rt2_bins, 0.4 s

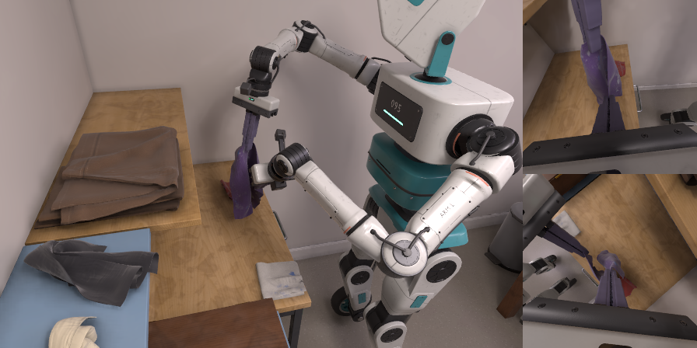R 528 -135 1081, 18 1 -98, 70 -71 12, 2. L 503 -49 993, 15 -67 -72, -98 -17 -5, 2. Base. Camera 677 756 1575, -18 -81 -55, -98 20 3

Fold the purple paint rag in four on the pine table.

0 126 128 126 136 130 71 249 127 138 131 142 127 127 255 128 128 128
